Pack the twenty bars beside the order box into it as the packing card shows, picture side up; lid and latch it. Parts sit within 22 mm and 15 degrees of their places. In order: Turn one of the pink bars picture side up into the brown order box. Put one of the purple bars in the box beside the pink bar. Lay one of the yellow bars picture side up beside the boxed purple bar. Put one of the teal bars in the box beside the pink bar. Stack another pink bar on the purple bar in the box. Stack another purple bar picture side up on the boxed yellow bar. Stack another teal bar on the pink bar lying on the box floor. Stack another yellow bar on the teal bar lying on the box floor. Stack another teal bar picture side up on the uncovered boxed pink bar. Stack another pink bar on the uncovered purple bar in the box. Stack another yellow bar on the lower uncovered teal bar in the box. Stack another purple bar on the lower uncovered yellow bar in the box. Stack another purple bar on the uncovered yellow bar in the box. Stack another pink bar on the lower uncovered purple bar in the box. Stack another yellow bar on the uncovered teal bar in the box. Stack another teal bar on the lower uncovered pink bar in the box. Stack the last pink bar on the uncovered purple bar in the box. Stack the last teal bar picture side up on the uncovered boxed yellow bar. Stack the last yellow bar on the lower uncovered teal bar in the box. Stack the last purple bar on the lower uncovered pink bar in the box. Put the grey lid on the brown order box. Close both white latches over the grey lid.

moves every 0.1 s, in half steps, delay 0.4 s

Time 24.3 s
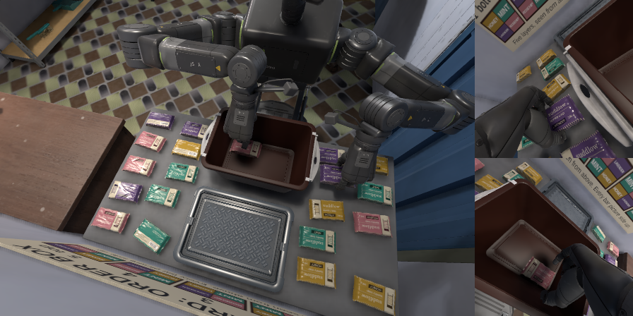C565 R502632339506594533474533409039t516509624i516583626m506543569r490541561l479539556e434588381 L570646309502599512520488597034t515487625i514420625m506456569r490460562l479460556e646622345

R389488511476502503500r500500502 L427444538509504497500t501474495m500500497l500499498e445410481
R391506512478502503500e439544586 L408472546511504497500e439418481
R394528510482500505500e446552586 L403492547513504498500m500499498r499499499l500499499e431434480
R407552508484500503500e453556582 L403500549513504498500e425448478
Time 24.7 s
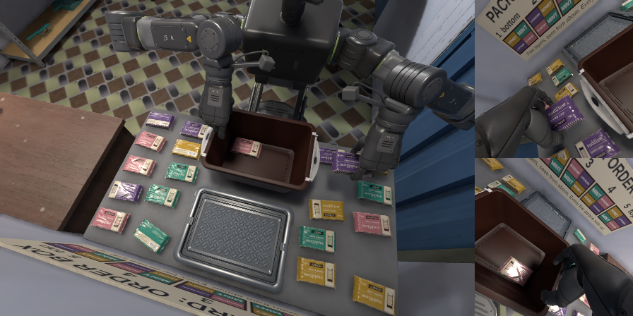C565 R487622339504597523473523406039t515510624i515584626m506543574r490541563l479539558e423587393 L571628309502599513521487597034t515487625i514420625m506456567r490460559l479460554e642611342

R424572507489500503500e463558570 L405502549513504498500e422452481
R442588505 L403502549511504497500r500498499e411456482
R455594503 L408502546511504497500e411470482
R470580503 L425502537511504499500e425482487
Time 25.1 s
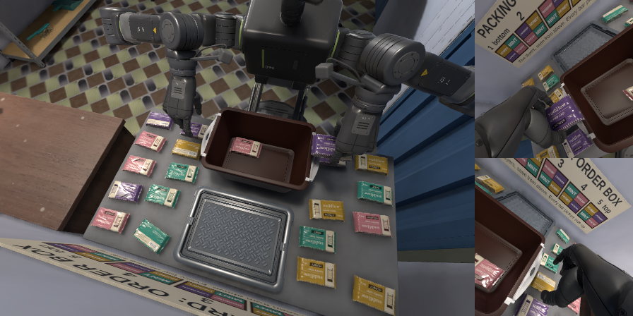C565 R462622341501600505472505404039t515510624i515584626m506543574r490541565l479539559e411596411 L554618318505598521523478595034t515487625i514420625m507456563r490459557l478459552e630594339

R480558502 L447500527508502501500e448490492
R493528502 L474498515e468498494
Le485504495
hold
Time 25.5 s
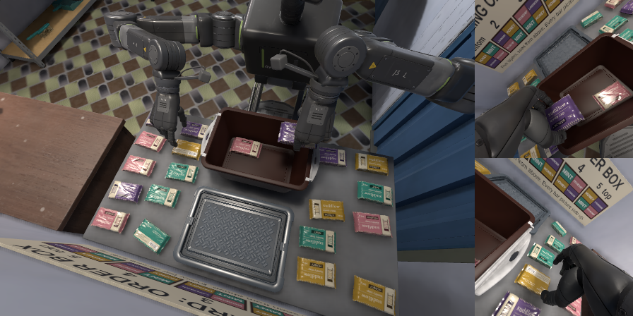C565 R449639341500600501473501404039t515510624i515584626m506543574r490541565l479539559e405607424 L534619328509595529525469592035t515487625i514420625m506455562r490457556l478458551e613586335

L504498501
hold
R501498503
hold
